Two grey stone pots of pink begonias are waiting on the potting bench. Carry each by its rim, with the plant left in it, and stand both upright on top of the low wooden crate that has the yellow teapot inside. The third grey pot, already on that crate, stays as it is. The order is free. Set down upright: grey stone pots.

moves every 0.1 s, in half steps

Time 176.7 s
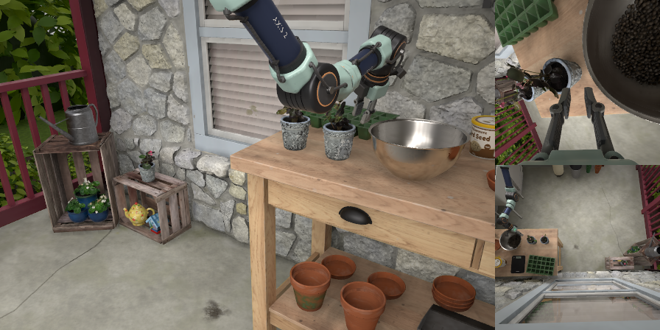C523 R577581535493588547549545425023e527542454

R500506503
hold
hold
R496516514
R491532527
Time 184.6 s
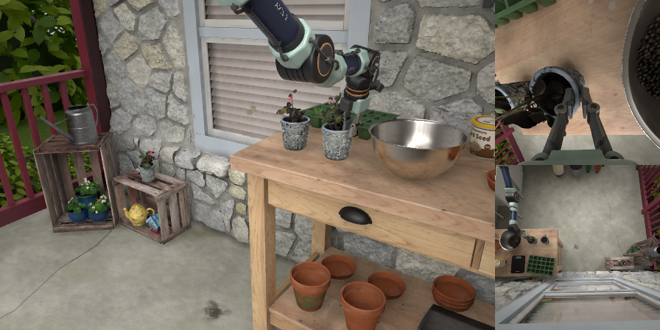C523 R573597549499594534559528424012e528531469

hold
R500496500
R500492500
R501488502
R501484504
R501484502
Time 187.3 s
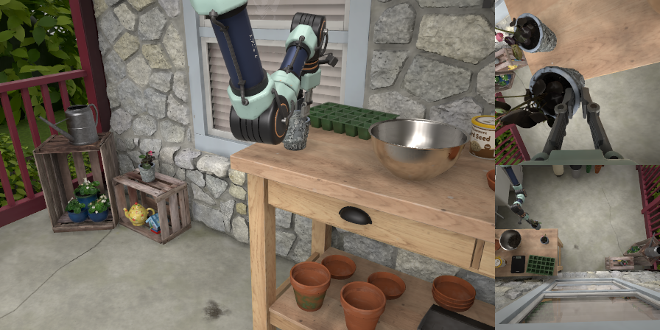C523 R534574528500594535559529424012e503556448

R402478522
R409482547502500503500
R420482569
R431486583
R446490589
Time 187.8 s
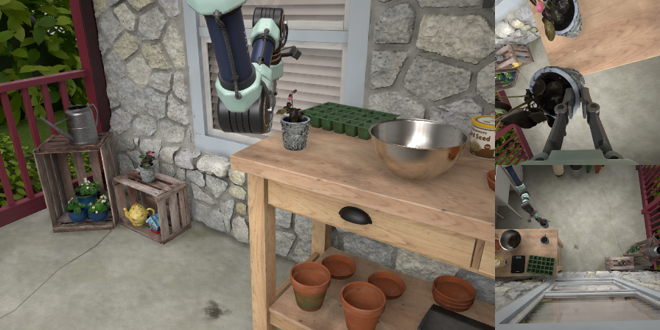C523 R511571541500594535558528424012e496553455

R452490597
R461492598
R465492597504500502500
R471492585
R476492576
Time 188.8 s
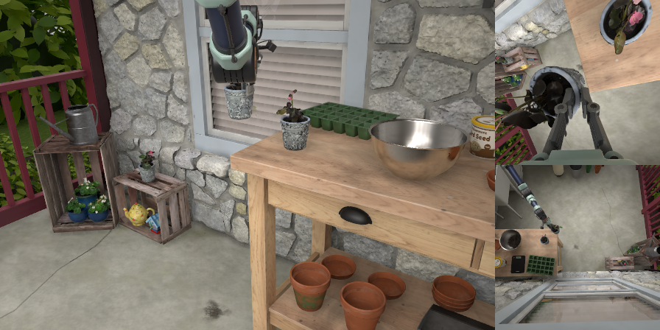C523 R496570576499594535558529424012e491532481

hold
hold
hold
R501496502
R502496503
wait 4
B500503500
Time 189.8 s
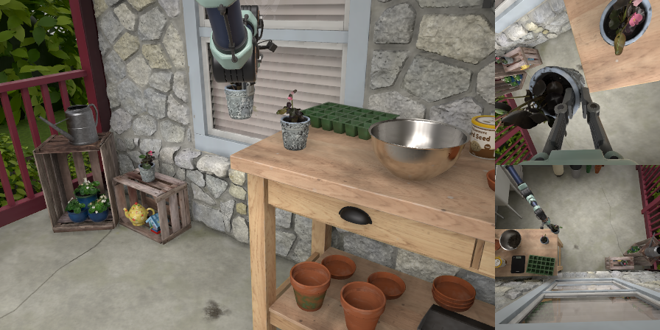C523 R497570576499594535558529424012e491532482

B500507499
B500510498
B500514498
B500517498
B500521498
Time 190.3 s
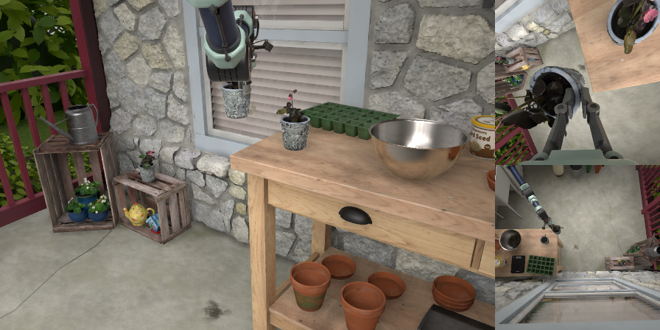C523 R493570580499594535558529424012e487532486

B500523497
B500527496
B499530496
B499534496
B500537496
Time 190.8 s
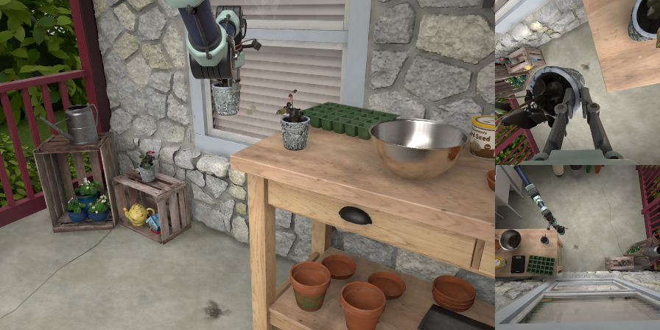C523 R484570590500594535557529423012e476532495

B500540495
B500542494
R498496501 B499545494
B499548494
B499551494
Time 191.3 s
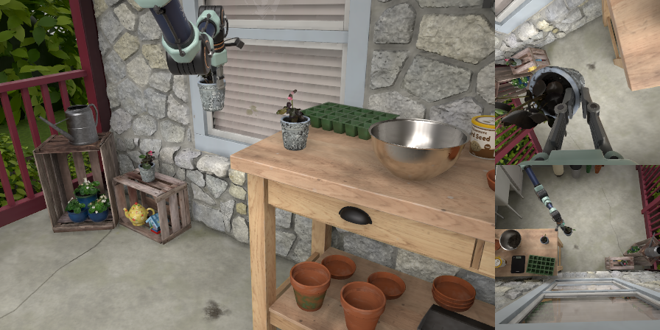C523 R470570606501594535555529422012e460532511

B500553493
B500556493
B500558493
B499560492
B499562492
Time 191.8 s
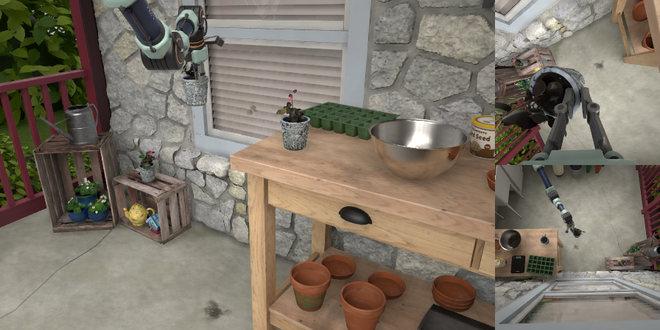C523 R452570626502594535553529420012e440532532

B500565492
B500567492
B500567491
B499570491
B499572491
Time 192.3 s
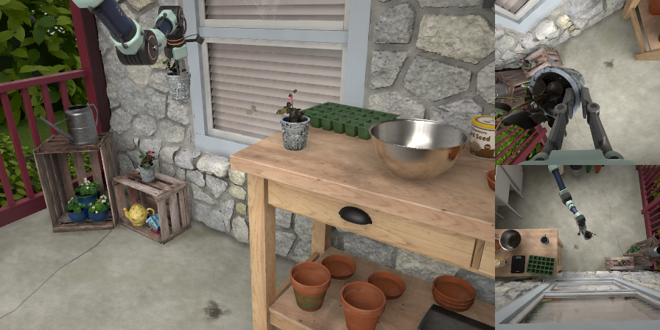C523 R432570651503594535550529419012e417532558

B500572491
B500572490
B500574490
B499574491
B499575491
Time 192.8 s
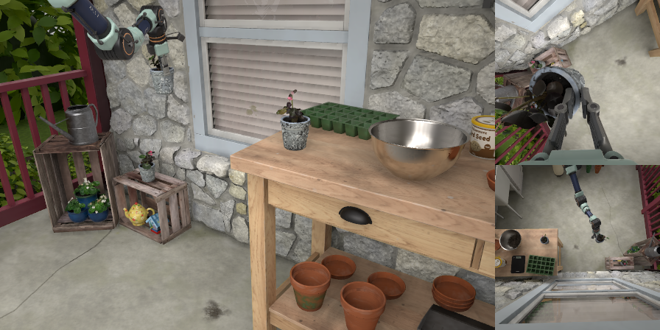C523 R410570680504594535547529417012e392532587

B500575490
B500577490
B500578490
B499577490
B499576490
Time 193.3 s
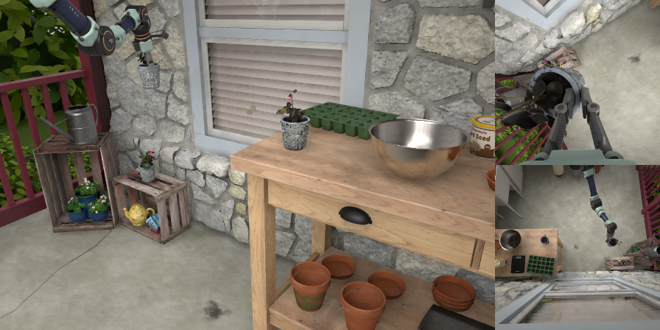C523 R389570710505594535544529415012e367532618

B500577490
B500577491
B500575491
B499575490
B499575490
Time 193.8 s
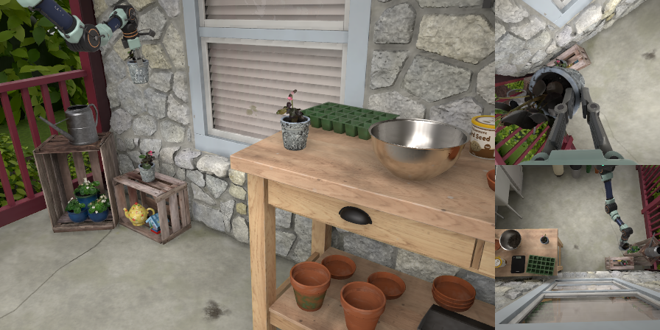C523 R369570741507594535541529414012e344532649

B499572491
B500571491
B500570491
B500570491
B500566492
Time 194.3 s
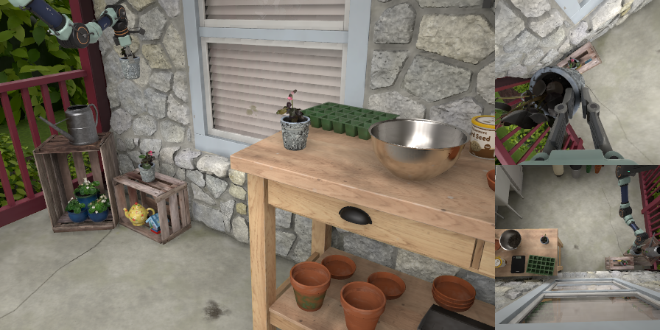C523 R351570771508594535538529412012e323532680

B499564492
B499564492
B500561492
B500559492
B499557493
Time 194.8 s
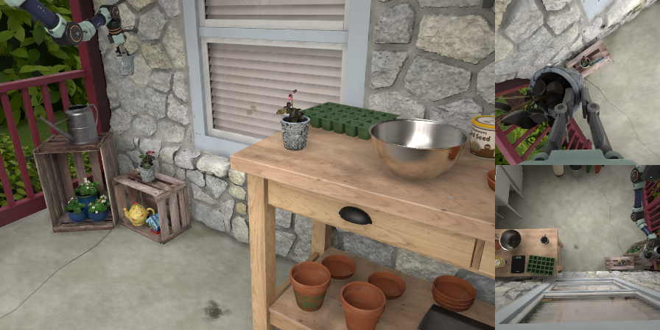C523 R338570794509594534536529411012e306532707

B499555493
B500551493
B500550493
B500546495
B499543495
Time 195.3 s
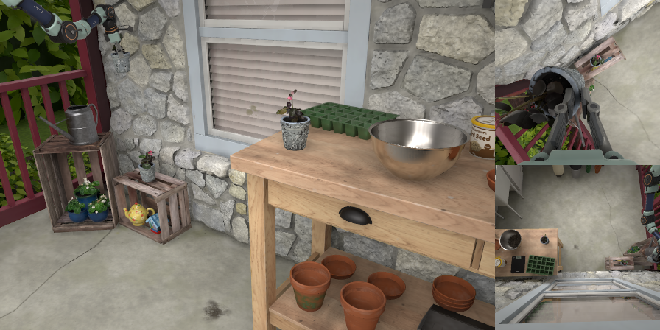C523 R326570819510594534533529410012e292532730

B499541495
B500538495
B500535495
B500531496
B499528496
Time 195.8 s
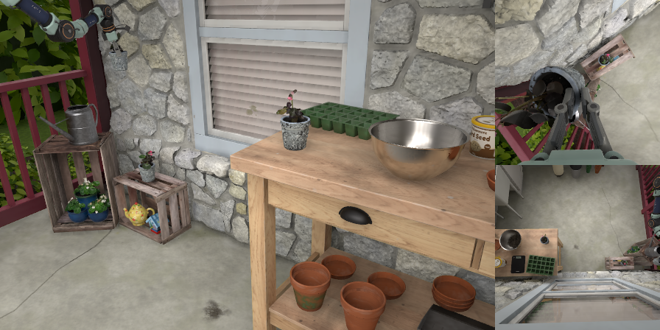C523 R318570834510594534532529410012e283532746

B500525497
B500521497
B500518498
B499514498
B500511499
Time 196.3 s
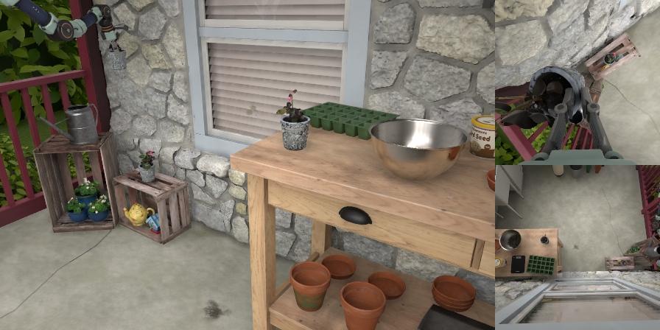C523 R314570843511594534531529409012e278532755

B500508499
hold
hold
hold
hold
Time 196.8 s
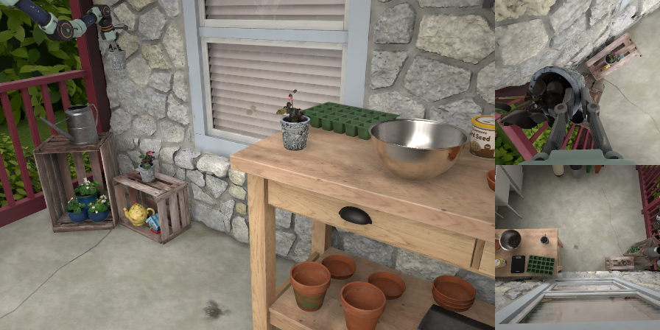C523 R313570845511594534531529409012e277532757

R500496500
R500498500
R500504500e500508500
R501512502e501516502
R501518502e501524502
R501522502e500530500
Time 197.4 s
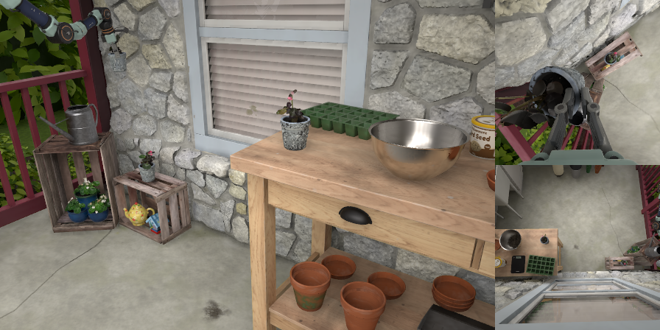C523 R313574845511594534531529409012e277535757

R500528500e500534500
R500536500e499538498
R498542501e499540498
R498540501e500540500
R500534500e500540500
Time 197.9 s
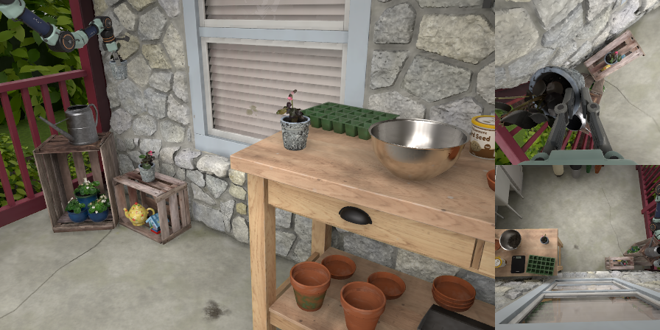C523 R313585845511594534531529409012e277545757

R501530502e501538502
R501532502e501538502
R500534500e500540500
R500532500e500540500
R500532500e500538500
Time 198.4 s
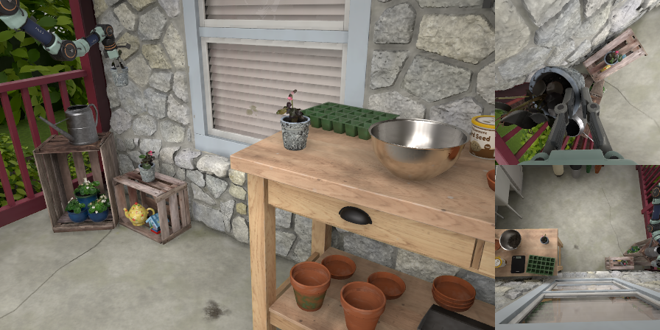C523 R313595845511594534531529409012e277555757

R501528502e500536500
R500530500e500536500
R501530502e500536500
R500534500e500538500
R500530500e500536500
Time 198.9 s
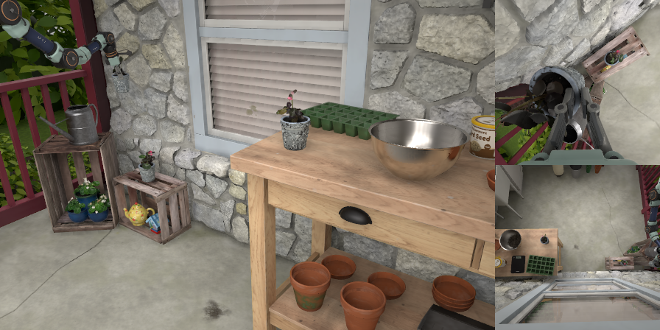C523 R313604845511594534531529409012e277564757

R500528500e500534500
R500526503e501534502
R500528503e501536502
R500532500e500538500
R500532500e500538500
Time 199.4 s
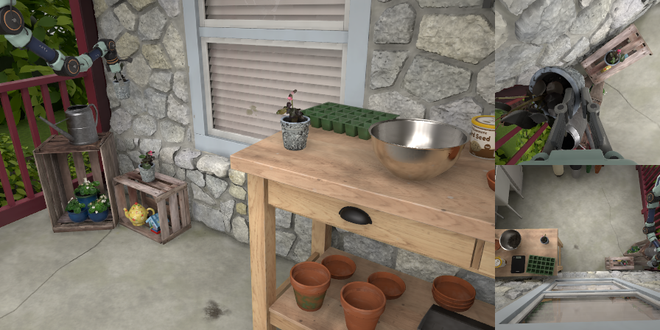C523 R313614845511594534531529409012e277574757

R500530500e500536500
R501526502e501534502
R501530502e500536500
R501530502e500536500
R500528500e500536500
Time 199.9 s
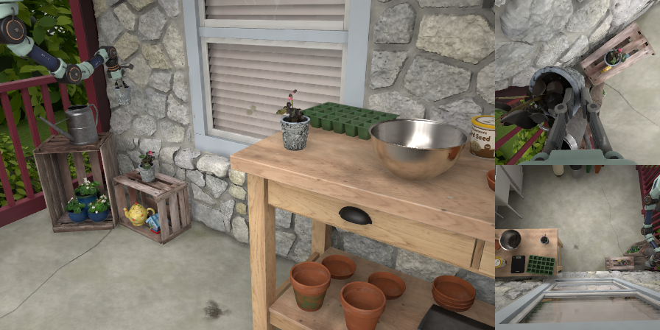C523 R313623845511594534531529409012e277583757

R500530500e500538500
R500530500e500538500
R501532502e500538500
R500534503e500538500
R501532502e500538500
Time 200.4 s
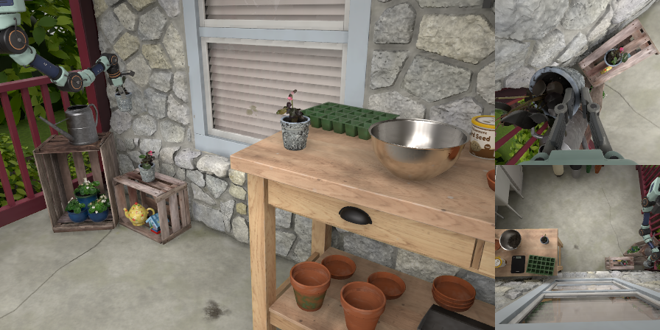C523 R313633845511594534531529409012e277593757

R500530500e500538500
R500530500e500538500
R498532501e500538500
R500534503e500538500
R501532502e500538500
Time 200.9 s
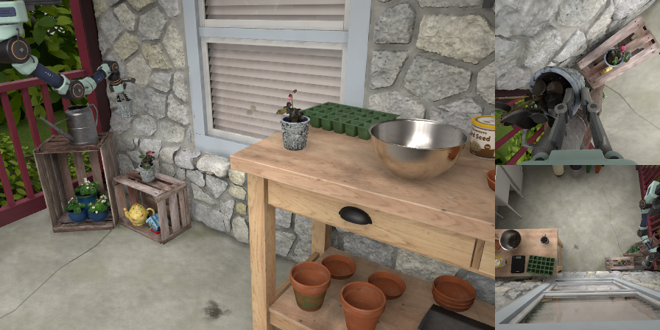C523 R313643845511594534531529409012e277602757

R501530502e500536500
R500530500e500536500
R500530500e500536500
R500528500e500536500
R501530502e501536502
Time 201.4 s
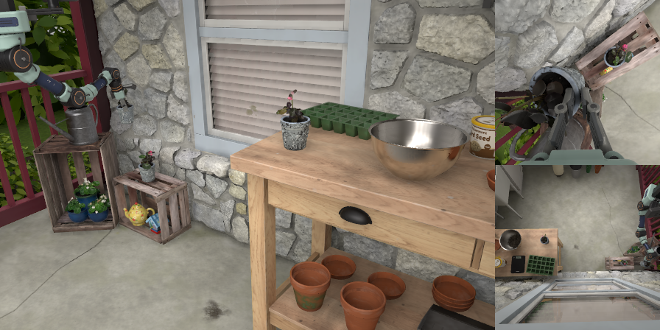C523 R313652845511594534531529409012e277612757

R501530502e501536502
R501532502e500538500
R500532500e500538500
R500530500e500538500
R500528500e500536500
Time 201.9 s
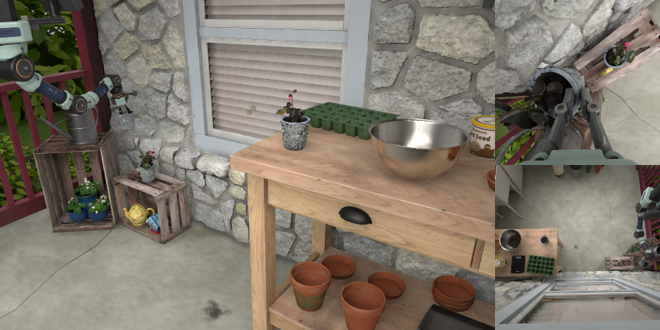C523 R313661845511594534531529409012e277621757

R500530503e500536500
R500530503e501536502
R501526502e501536502
R501520502e501536502
R500512500e501526502
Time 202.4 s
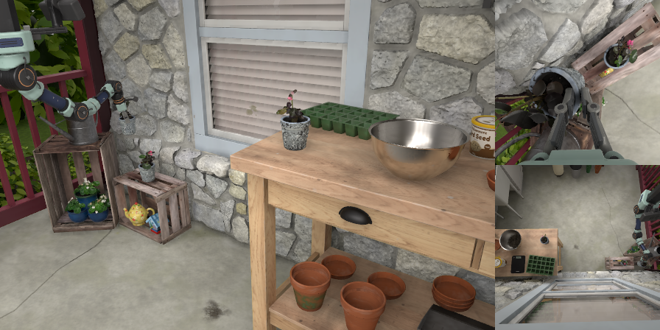C523 R313669845511594534531529409012e277630757

R500504500e500516500
R501500502
hold
hold
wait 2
R498508501e500512500
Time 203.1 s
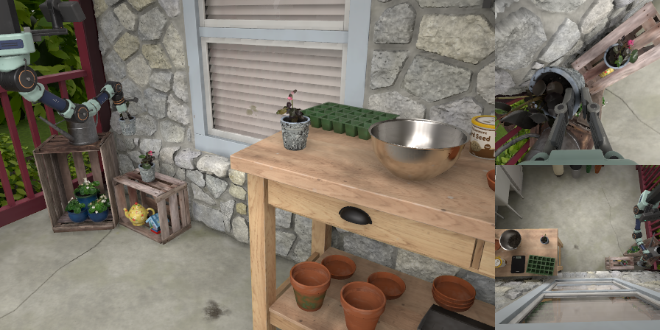C523 R313670845511594534531529409012e277632757

R500526503e500528500
R500542500e500540500
R500542500e499542498
R501536502e500538500
R501532502e500538500
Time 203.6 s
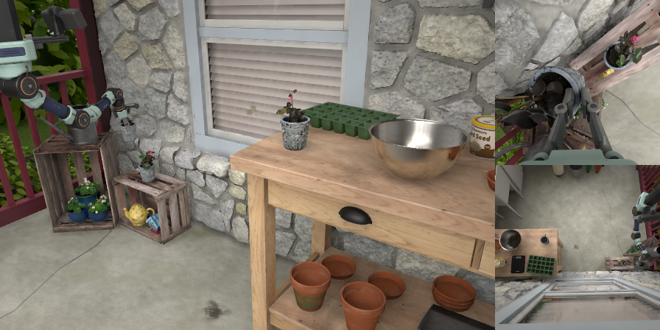C523 R313680845511594534531529409012e277641757

R501530502e500538500
R500530500e500538500
R500524500e501536502
Re501526502
hold
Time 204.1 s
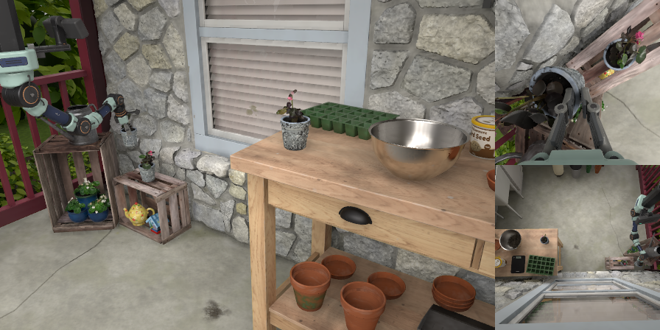C523 R313688844511594533531529409012e277650757

R501494504
hold
hold
R496512498503504500500
R491530495503508500500
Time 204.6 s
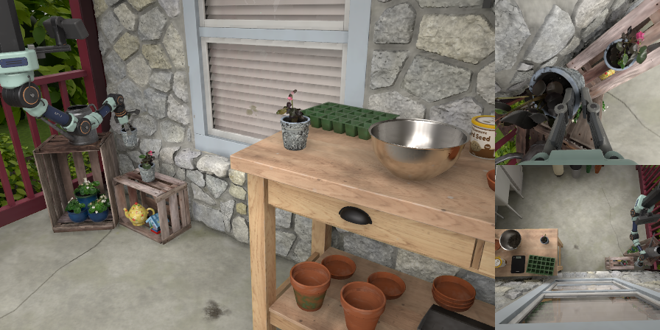C523 R313688845511593534529529409012e277650756

R483548488501512502500
R480560485501518502500
R478570485500520500500
R478576485500520500500
R479576486501522502500
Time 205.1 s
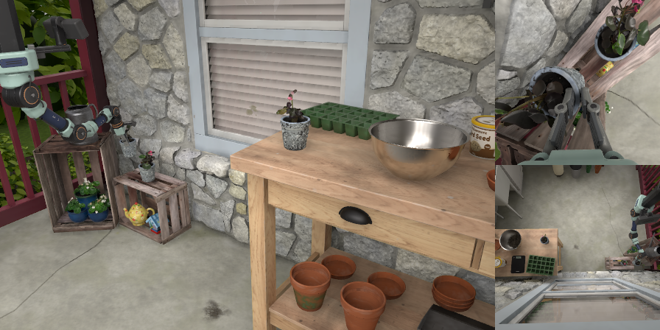C523 R308704841516594531516528406012e271657752

R482572487501520502500
R484568490501518502500
R488560494503516500500
R492554496503516500500
R495548497501514502500
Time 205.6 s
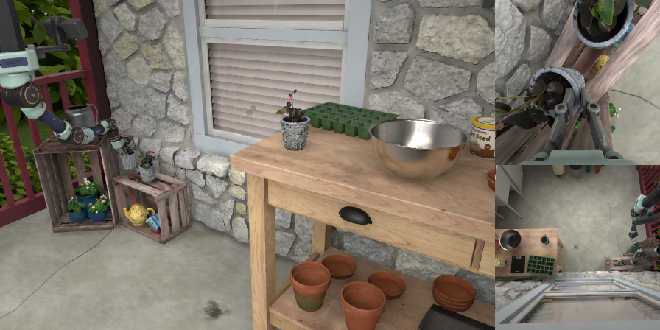C523 R304723838521594528499529404012e268659750

R498542497501512502500
R500536500503510500500
R500528503503508500500
R500522503502506499500
R500516503502504499500
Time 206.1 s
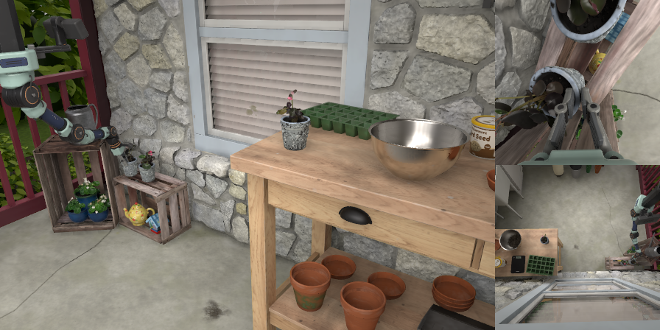C523 R303735837524594525488528405012e268656754

R498510501501504502500
R501504502
hold
R500500500502500499500
hold
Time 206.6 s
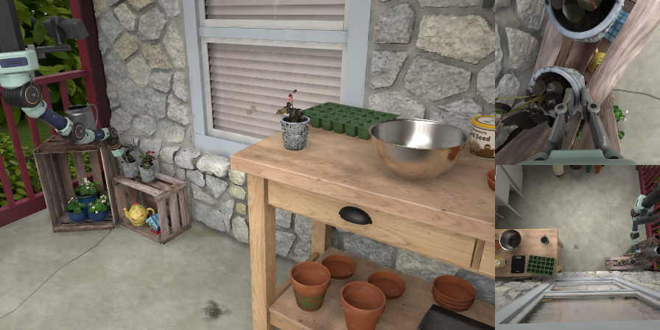C523 R303737837524594525487528405012e268655755

hold
R500496500
hold
R501496502503500500500
hold
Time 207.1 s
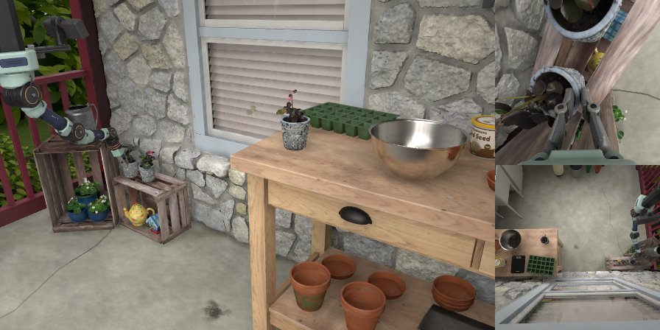C523 R303737837524594524486528405012e268655754

R501500504502500499510
R501500504499500498505
hold
hold
R499502498503500500507
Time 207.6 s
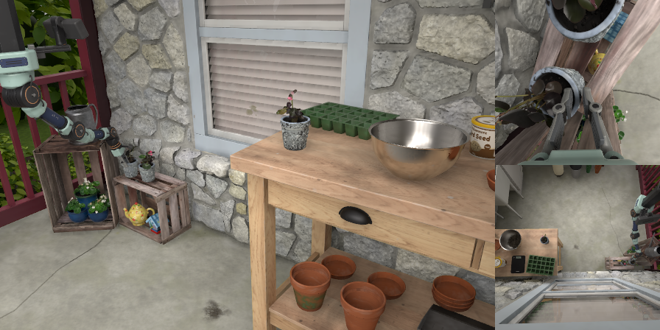C523 R303737838524594524487528405017e268654755

R500502497510500500500
R499504493520500497500
R498498488523500494500
R494488487522498495500
R492476483514498499500
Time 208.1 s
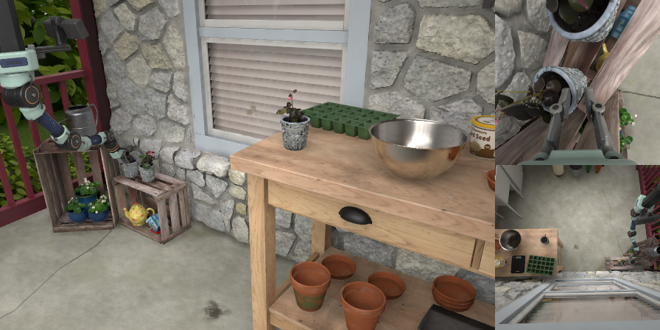C523 R303736836526588538488543410024e265666743

R488468479507500499500
R485456471
R483448465
R490446459
R499446454
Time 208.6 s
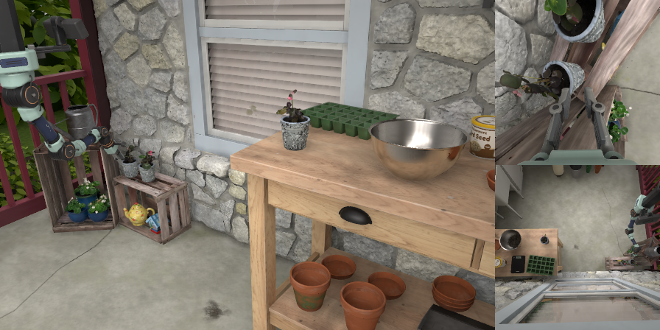C523 R299725828527587542488546412024e261673730

R524448450
R553452448
R576458447
R582464449
R585466450
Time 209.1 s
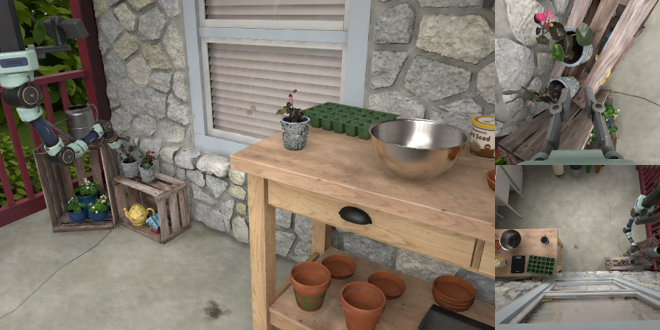C523 R311712815526587542488546412024e264676722

R584466451
R575470456
R567474462
R552482472
R538486477
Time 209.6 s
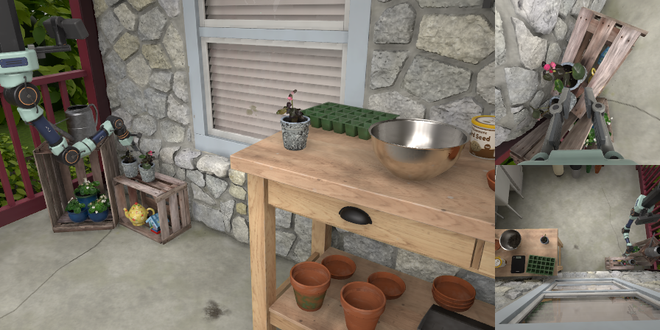C523 R331704803526587542488546412024e272675721

R520492487
hold
hold
hold
hold
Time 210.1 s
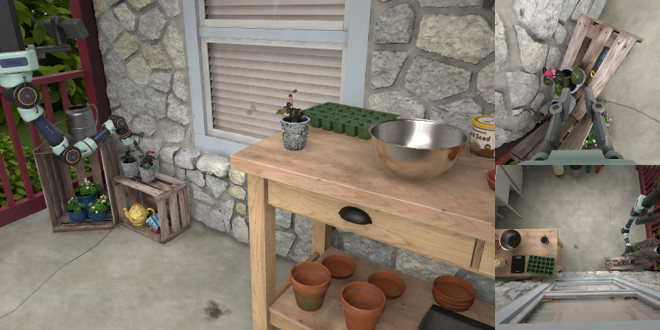C523 R335702801527587541488545412024e273674721

hold
hold
R497500500
hold
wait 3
R500492500e501492502
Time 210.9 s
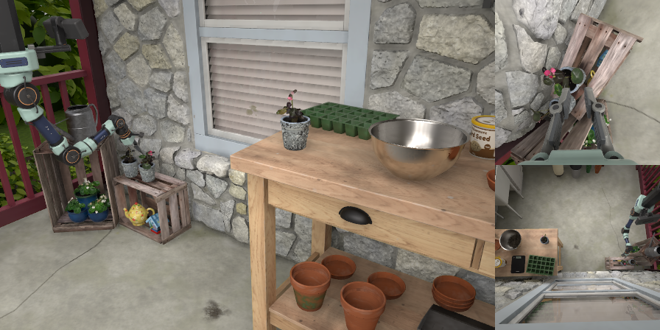C523 R335702801527587541488545412024e272674721

R500482500e501480502
R501470502e501468502
R500462500e501460502
R500454500e501458502
R500446500e502456503
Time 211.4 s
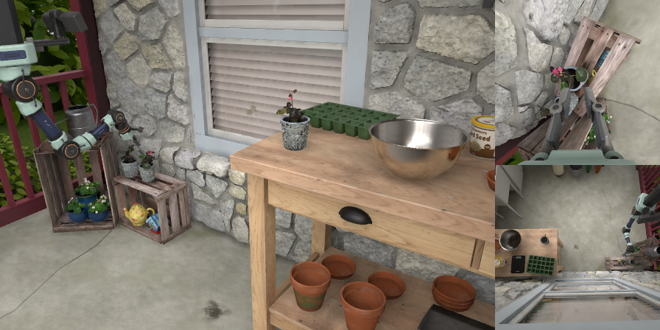C523 R335693801527587541488545412024e273666721

R500452500e501456502
R500456500e501456502
R500458500e500458500
R500458500e500458500
R500460500e500458500
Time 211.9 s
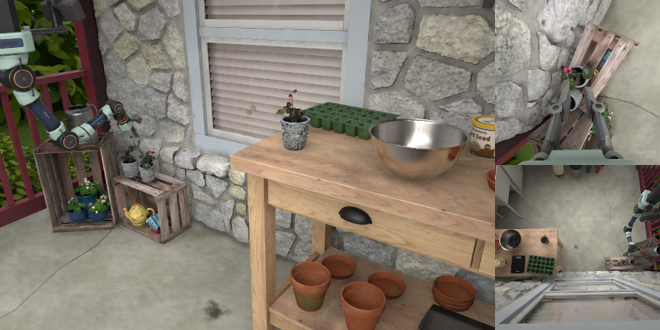C523 R335681801527587541488545412024e273654722

R500460500e500458500
R500458500e501458502
R500460500e500460500
R500460500e500460500
R500460500e500460500
